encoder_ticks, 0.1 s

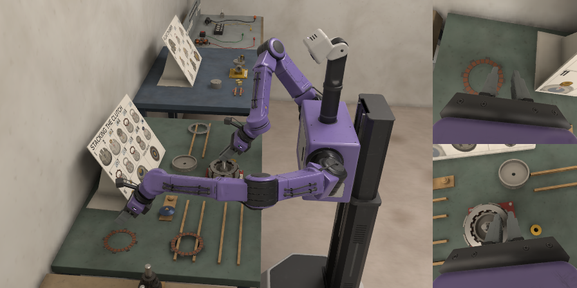R joints 142 16 60 129 64 77 86, 424 -31 89, 61 -6 -79, -1 -100 7, 15. L joints 111 43 58 70 83 50 10, 737 330 59, 62 -5 -79, -8 -100 0, 30. Torso joints 615. Base. Camera 332 1481 1065, 7 -85 -52, -100 -8 1
3666,2234,2735,3518,2780,2923,3027,15,3307,2541,2704,2840,2995,2617,2160,30,615,0,0,2048

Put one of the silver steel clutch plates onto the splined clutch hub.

3658,2229,2730,3520,2769,2919,3040,0,3307,2541,2704,2840,2995,2617,2159,30,615,0,0,2048
